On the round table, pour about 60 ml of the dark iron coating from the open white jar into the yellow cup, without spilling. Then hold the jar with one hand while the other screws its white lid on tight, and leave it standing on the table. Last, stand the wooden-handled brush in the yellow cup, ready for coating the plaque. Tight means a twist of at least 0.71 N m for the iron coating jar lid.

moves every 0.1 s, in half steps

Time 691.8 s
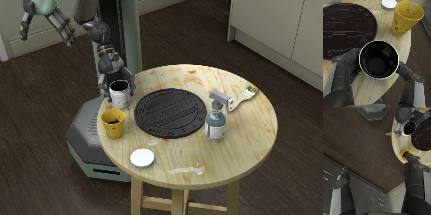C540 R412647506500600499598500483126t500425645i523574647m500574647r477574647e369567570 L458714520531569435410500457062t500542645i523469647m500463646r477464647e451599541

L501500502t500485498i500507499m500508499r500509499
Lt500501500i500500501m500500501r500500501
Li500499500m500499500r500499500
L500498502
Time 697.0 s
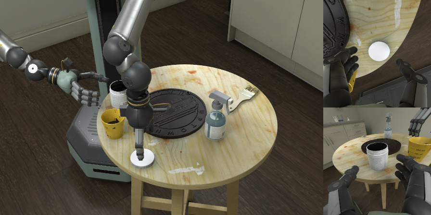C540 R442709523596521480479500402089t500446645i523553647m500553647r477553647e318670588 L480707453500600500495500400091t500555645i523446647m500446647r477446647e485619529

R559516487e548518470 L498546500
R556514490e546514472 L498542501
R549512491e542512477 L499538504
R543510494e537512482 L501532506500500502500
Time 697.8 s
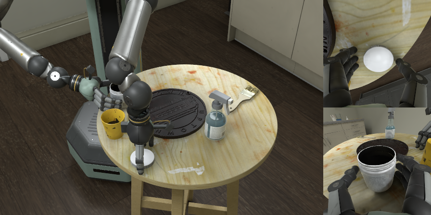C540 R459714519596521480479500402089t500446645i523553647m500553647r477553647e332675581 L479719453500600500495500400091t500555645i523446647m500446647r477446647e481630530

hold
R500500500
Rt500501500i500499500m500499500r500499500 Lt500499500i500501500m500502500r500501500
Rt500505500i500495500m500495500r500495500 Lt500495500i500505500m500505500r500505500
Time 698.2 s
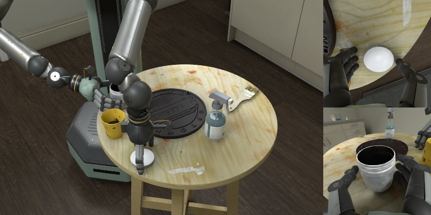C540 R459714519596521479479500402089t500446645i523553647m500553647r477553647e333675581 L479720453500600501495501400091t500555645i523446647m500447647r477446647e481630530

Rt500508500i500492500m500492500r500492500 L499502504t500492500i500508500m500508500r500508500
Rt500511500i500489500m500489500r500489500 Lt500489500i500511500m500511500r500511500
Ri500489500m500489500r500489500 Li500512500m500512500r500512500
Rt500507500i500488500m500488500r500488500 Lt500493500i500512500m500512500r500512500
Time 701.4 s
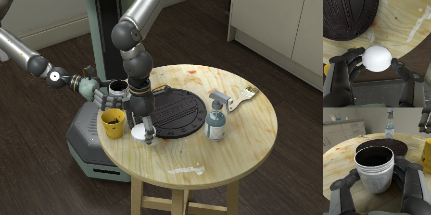C540 R459714519596521479479500402059t500459644i523533646m500536647r477537647e332675581 L481699463500600499548499412066t500542645i523464647m500458647r477466646e504611532

L503460566502404500500e571480521
L501472568500406500500e559470522
L499476567500406500500e545454525
L496482571502406500500e536462523
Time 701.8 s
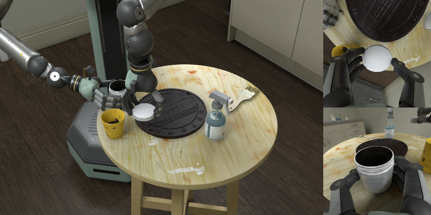C540 R459714519596521479479500402059t500459644i523533646m500536647r477537647e332675581 L481692476500600499594499465066t500542645i523464647m500458647r477466646e519603538

L492486570502406500500e534474522
L488492569502404500500e534488520
L484498570501404502500e529498515
L479502571502406500500e522494513
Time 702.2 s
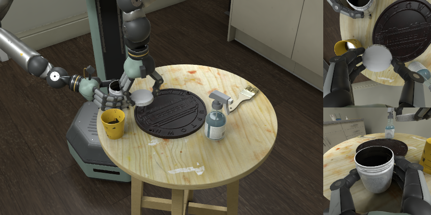C540 R459714519596521479479500402059t500459644i523533646m500536647r477537647e332675581 L478691491500600500594500535066t500542645i523464647m500458647r477466646e528600543

L477504573500406500500e518498510
L474506578500406500500e519508508
L467510587500404500500
L469512581500414500500e508508502
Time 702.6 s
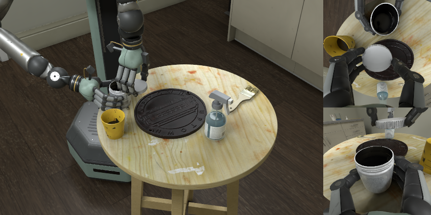C540 R459714519596521479479500402059t500459644i523533646m500536647r477537647e332675581 L473692508501600499549500587066t500542645i523464647m500458647r477466646e532601545

L472510567500430502500e498490501
L479506546501454502500e492484500
L491502522502478500500e492490498
hold
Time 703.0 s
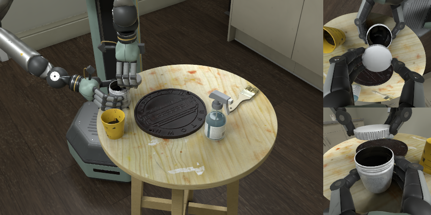C540 R459714519596521479479500402059t500459644i523533646m500536647r477537647e333675581 L468694518500600500515500599066t500542645i523464647m500458647r477466646e532598545

hold
hold
hold
L498498500
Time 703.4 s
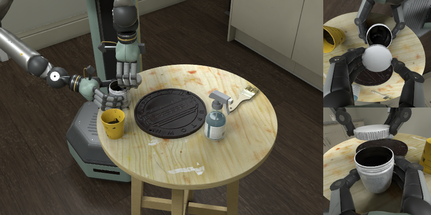C540 R459714519596521479479500402059t500459644i523533646m500536647r477537647e333675581 L469694518500600500514500599066t500542645i523464647m500458647r477466646e532598545

L496498499
L496498499
hold
hold
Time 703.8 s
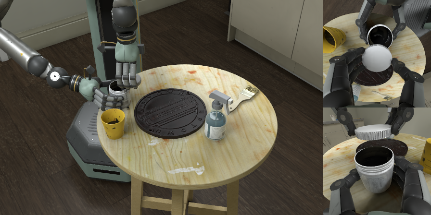C540 R459714519596521479479500402059t500459644i523533646m500536647r477537647e333675581 L468694517500600500515500599066t500542645i523464647m500458647r477466646e531598545

L484502507500500502500
L469506509
L456512514501500504500
L449516515501500506500
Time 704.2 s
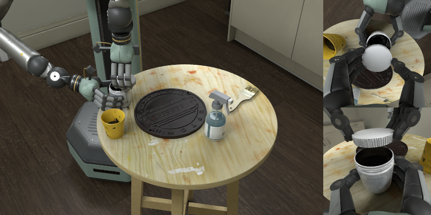C540 R459714519596521479479500402059t500459644i523533646m500536647r477537647e333675581 L462696519498600501514500599066t500542645i523464647m500458647r477466646e528599543

L465516510
L486512505
L499506504
L501502502
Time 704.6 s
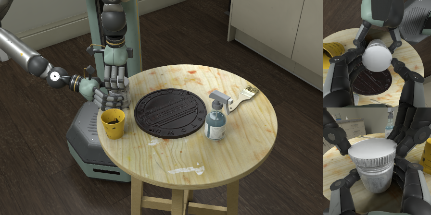C540 R459714519596521479479500402059t500459644i523533646m500536647r477537647e333675581 L458699520496600501515500599066t500542645i523464647m500458647r477466646e526601541

hold
hold
hold
hold
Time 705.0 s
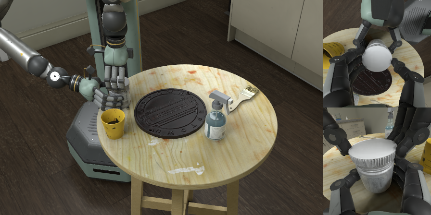C540 R459714519596521479479500402059t500459644i523533646m500536647r477537647e333675581 L458699520496600501515500599066t500542645i523464647m500458647r477466646e526601541

hold
hold
hold
L500500502
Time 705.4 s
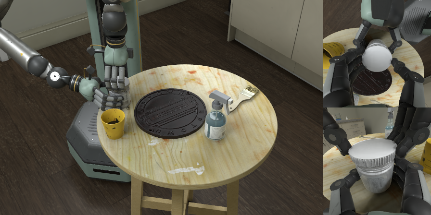C540 R459714519596521479479500402059t500459644i523533646m500536647r477537647e333675581 L458699520496600501515500599066t500542645i523464647m500458647r477466646e526601541

L500502502
L500504502
L498504501
L498504501
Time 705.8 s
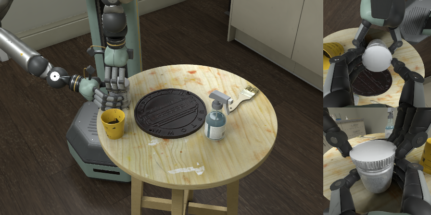C540 R459714519596521479479500402059t500459644i523533646m500536647r477537647e333675581 L458700520496600501515500599066t500542645i523464647m500458647r477466646e525602541

L500502502500512500500
L500502502498544500500
L500502502498574500500
L500504502498586501500
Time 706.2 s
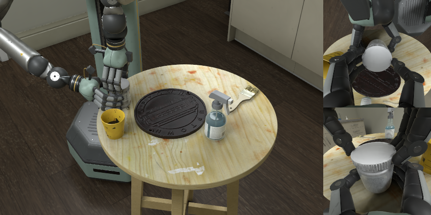C540 R459714519596521479479500402059t500459644i523533646m500536647r477537647e333675581 L458701520497600501536501593066t500542645i523464647m500458647r477466646e525602540

L498504501498588501500
L500502502496590501500
L499502504496588501500
L499504504498588501500
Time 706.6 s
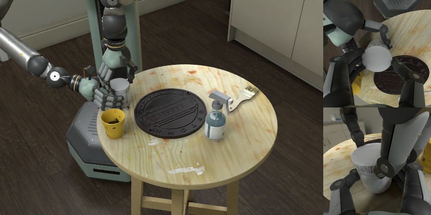C540 R459714519596521479479500402059t500459645i523533646m500536647r477537647e333675581 L458702520497600500590503544066t500542645i523464647m500458647r477466646e525601541

L499502504498590500500
R500498502500500500500 L500502502498590501500
L499502504498590501500
L501504504498588501500
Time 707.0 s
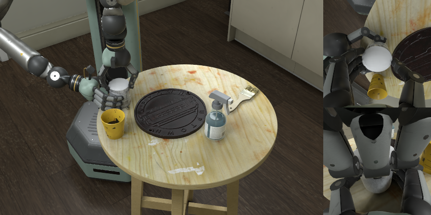C540 R459714519595521479478500402059t500459645i523533646m500536647r477537647e332675581 L457702520497600501598503479066t500542645i523464647m500458647r477466646e523600540

L501504504498590501500
L501502502498590501500
L501502502498588501500
L501504502498590501500
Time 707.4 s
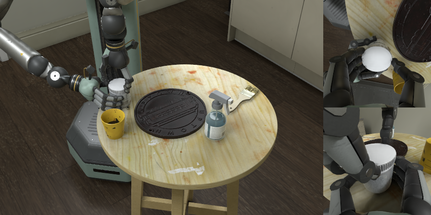C540 R459714519595521479478500402059t500459645i523533646m500536647r477537647e332675581 L457702520497600501564502423066t500542645i523464647m500458647r477465646e523598541

L501504502498590501500
L503504503498590501500
L503502503498590501500
L501502502498588501500
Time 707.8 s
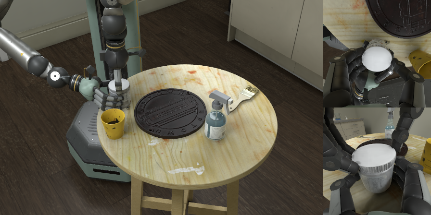C540 R459714519595521479479500402059t500459645i523533647m500536647r477537647e333675581 L457702520496600501502501400066t500542645i523464647m500458647r477465646e523597541

L501504502496588499500
L501504502496588499500
L501502502498588501500
L502502500498590501500
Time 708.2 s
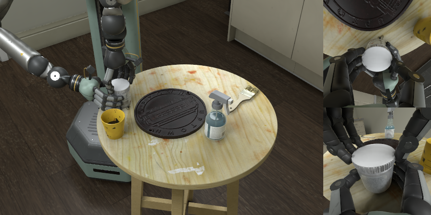C540 R459714519595521479479500402059t500459645i523533646m500536647r477537647e333675581 L457702520497600501440499420066t500542645i523464647m500458647r477466646e521595541

L502504500496590501500
L502504500496588501500
L502502500498590501500
L502504500497590503500
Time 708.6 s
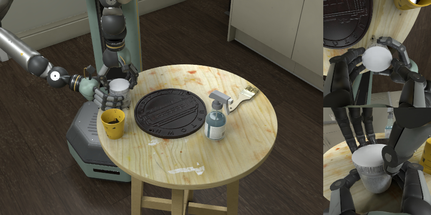C540 R459714519595521479479500402059t500459645i523533647m500536647r477537647e333675581 L457702520498600501403498475066t500542645i523464647m500458647r477466646e520593541

L502504500497574503500
L502502500498552501500
L500502502500536502500
L500502502500532502500
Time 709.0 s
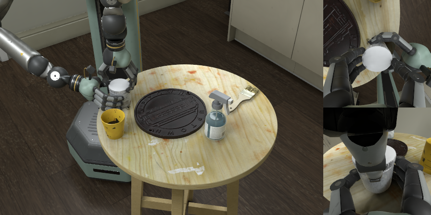C540 R459714519595521479478500402059t500459645i523533647m500536647r477537647e333675581 L458702520497600501402497517067t500543645i523464647m500458647r477466646e520592542

L500502500500534502500
L500502500500534502500
L500502500500528502500
L500504502500520502500
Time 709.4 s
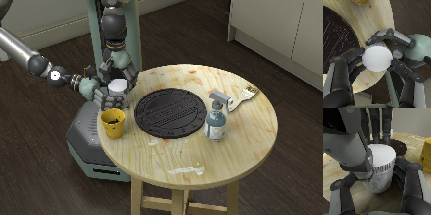C540 R459714518595521478477500403059t500459645i523533646m500536647r477537646e332675581 L458702520497600501408497538066t500543645i523464647m500459646r477467646e520591542

L500504502500516500500
L500502502500514500500
L500502502500514502500
L500502502500516502500
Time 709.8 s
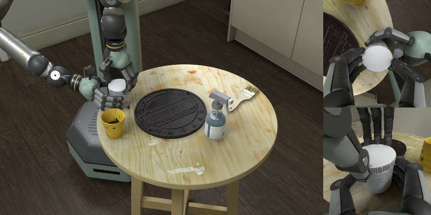C540 R459714518595521477476500403059t500458645i523532646m500535646r477537646e332676581 L458702520497600500411497545066t500543645i523464647m500459646r477467646e519591542

R500498502500500500500 L500498502500498500500
Lt500469493i500515497r500509499
hold
hold
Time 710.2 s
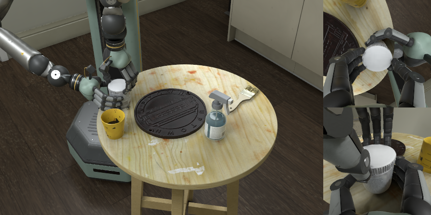C540 R459714518595522476475500403058t500458645i523532646m500535646r477537646e332676582 L457702520497600500410498544066t500543645i523464647m500459646r477467647e519591542

hold
hold
hold
hold
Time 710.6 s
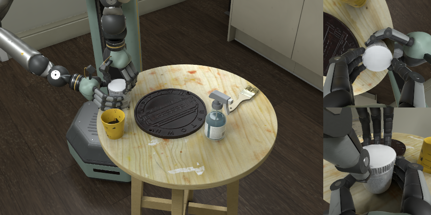C540 R459714518595522476475500403058t500458645i523532646m500535646r477537646e332676582 L457702520497600500410497544066t500543645i523464647m500459646r477467647e519591542

hold
hold
hold
hold
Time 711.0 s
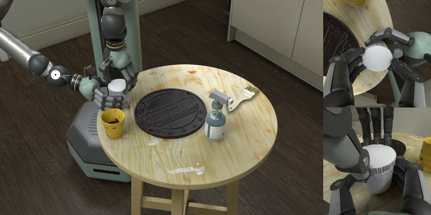C540 R459714518595522476475500403058t500458645i523532646m500535646r477537646e332676582 L457702520497600500410497544066t500543645i523464647m500459646r477467647e519591542

hold
Rt500520497i500489498m500488498r500488498 Lt500480497i500510498m500516498r500507499
Rt500505500i500497500m500497500r500497500 Lt500495500i500502500m500504500r500502500
Rt500499500i500501500m500501500r500501500 Lt500501500i500499500m500499500r500499500
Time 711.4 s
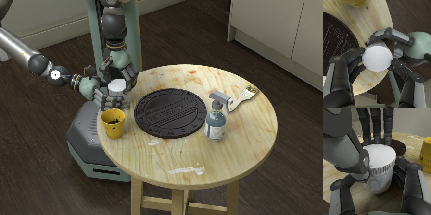C540 R459714518595522476475500403060t500458645i523532646m500536647r477537646e332676582 L458702520497600500410497544067t500544645i523464646m500458646r477467647e519591542

hold
Rt500500499i500501500m500501500r500501500 Lt500500499i500499500m500499500r500499500
Lt500500499i500499500m500499500r500499500
Rt500497500i500503500m500503500r500503500 L500500502500500500500t500502500i500496500m500496500r500496500
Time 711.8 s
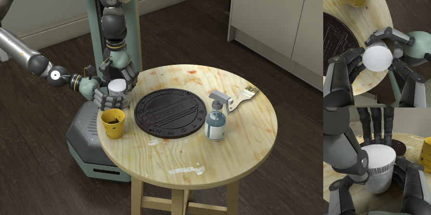C540 R459714518595521477476500403064t500456644i523534647m500537647r477539646e332676581 L458702520497600500410497544071t500546644i523462647m500457646r477465647e519591542

Rt500493500i500510500m500510500r500508500 Lt500506501i500489500m500492500r500488500
Rt500488500i500515500m500512500r500510500 L500498502t500510501i500488500m500491500r500485500
Rt500491500i500514500m500511500r500509500 Lt500507500m500495500
Rt500496500 Lt500502500i500496500m500499500
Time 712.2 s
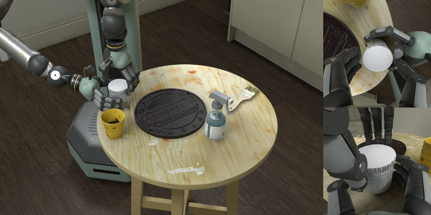C540 R459714518595521477476500403083t500447644i523547647m500548647r477548647e332676581 L458702520497600500410497544087t500553645i523451647m500449647r477452647e519591542

Rt500500501 Lt500499500m500501500r500498500
Rm500501500 Lt500498500
Rt500501500 Lm500501500
R495498503 L500494502
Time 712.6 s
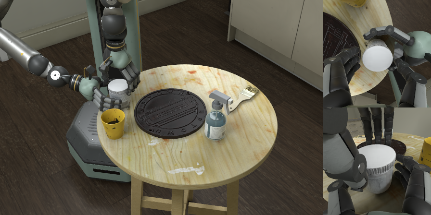C540 R459714518595521477476500403086t500447645i523551647m500551647r477551646e332676581 L458702520497600500410497544085t500552645i523450647m500449647r477450647e519591542

R486496505 L500484502e506508499
R473492508 L501470502e514508503
R456490512 L508452502500496500500
R445486516 L518438500500490498500
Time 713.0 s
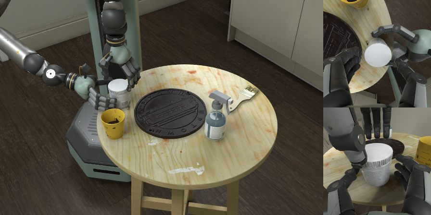C540 R453713519595522477476500403086t500447645i523551647m500551647r477551646e327674584 L458696520497600500410497543085t500552645i523450647m500450647r477450647e523590543

R434478519 L538430497501480496500
R431472521 L550436495501474496500
R424464519e439464531 L548448497501476496500
R428460520e441460531 L533466498500484498500
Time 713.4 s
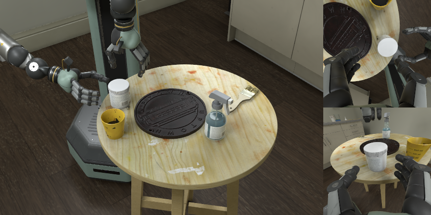C540 R438707523595522476476500403086t500447645i523551647m500551647r477551646e315669591 L468683519499600500404499528085t500552645i523450647m500450647r477450647e530585550

R439464516e454466528 L516484500500492498500
R458474511 L504494501
R482488506
R495496503
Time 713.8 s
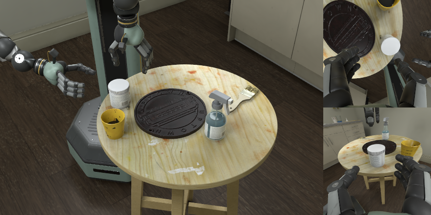C540 R428702526595522477476500403086t500447645i523551647m500551647r477551646e308664596 L470681519500600501403500525085t500552645i523450647m500450647r477450647e532585551

hold
hold
Li500499500r500499500
Lt500505501i500488500m500496501r500489500
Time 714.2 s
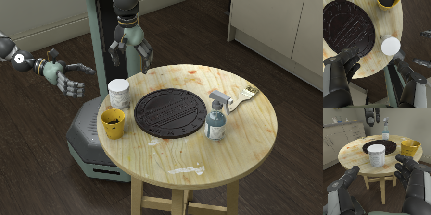C540 R429702526595521477476500403086t500447645i523551647m500551647r477551646e307663596 L470681519500600501403500525085t500552645i523450647m500450647r477450647e532584551

Lt500513502i500471496m500487501r500471496
Lt500517502i500461491m500481501r500461491
Lt500516500i500466488m500482499r500466488
Lt500514498i500479489m500489499r500480489
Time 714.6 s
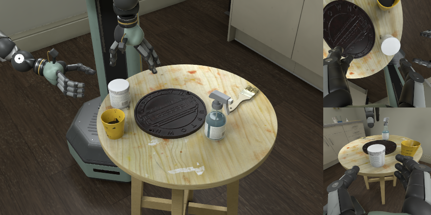C540 R429702526595521477476500403086t500447645i523551647m500551647r477551646e308664596 L470681519500600501403500525119t500568647i523411640m500431648r477411640e532584551

Li500488491r500488491
Lt500504499i500495496r500491492
hold
L506500501498496500500t500498500i500495495m500502500
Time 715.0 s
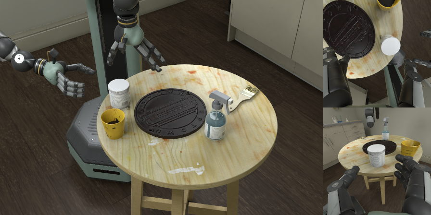C540 R429702526595521477476500403086t500447645i523551647m500551647r477551646e308664596 L470681519500600501403500525126t500575645i523401633m500426647r477399630e532584551

L522504501498480500500t500494500i500496496m500506500
L545506500500460500500t500491500m500509500r500499500
L568510499500440500500t500490499m500510499
L585514497500426500500t500490499m500510499e558528534
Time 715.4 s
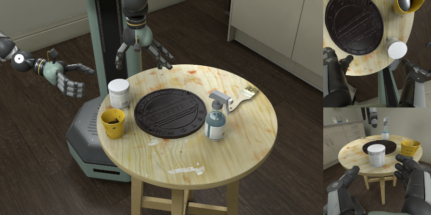C540 R429702526595521477476500403086t500447645i523551647m500551647r477551646e308664596 L479682518500600500400500497113t500567645i523401633m500436647r477396628e539588555

L591518499500420500500t500492500m500510500e559530538
L589516498498420500500t500493500m500510500e555534537
L589518498499420498500t500494500m500511500e551536537
L589520498500420498500t500494499m500511499e545536537
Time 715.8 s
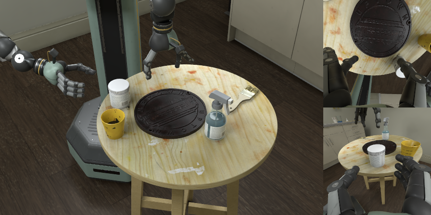C540 R429702526595521477476500403086t500447645i523551647m500551647r477551646e308663596 L499687518500600500420500440092t500558645i523401633m500448647r477397629e552596564

L587522498500420500500t500493500m500512495e539538536
L589526496500418498500t500492500m500512491e540538538
L589526498499420498500t500491500m500511487e535536537
L589528498499422498500t500491497m500510489
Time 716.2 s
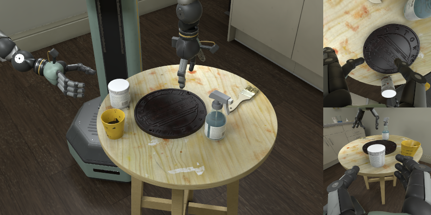C540 R429702526595521477476500403086t500447645i523551647m500551647r477551646e307664596 L518692517500600500469500405068t500550645i523401633m500464638r477397629e561604573

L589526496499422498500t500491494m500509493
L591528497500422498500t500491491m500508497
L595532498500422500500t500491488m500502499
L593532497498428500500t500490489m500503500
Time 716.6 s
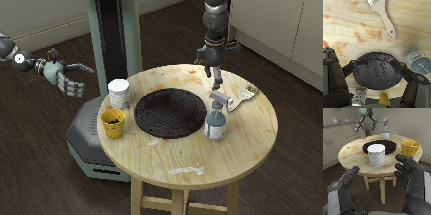C540 R429702526595521477476500403086t500447645i523551647m500551647r477551646e308664596 L539699516499600501528501404046t500538637i523401633m500474631r477397629e566612581

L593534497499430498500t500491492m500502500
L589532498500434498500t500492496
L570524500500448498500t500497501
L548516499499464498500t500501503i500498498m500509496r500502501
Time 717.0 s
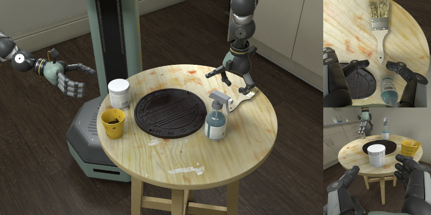C540 R429702526595522477476500403086t500447645i523551647m500551647r477551646e308664596 L558706515499600501569501428035t500528628i523401633m500475631r477397629e568617584

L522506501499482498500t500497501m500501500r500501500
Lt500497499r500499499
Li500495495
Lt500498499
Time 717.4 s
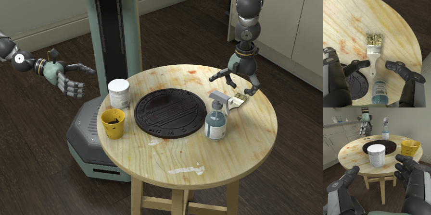C540 R429702526595521477476500403086t500447645i523551647m500551647r477551646e307664596 L561708515500600500575500434032t500527629i523403634m500477631r477397629e568617585

hold
L498498501m500499500
L489504493497500503500
L477512484496500507500
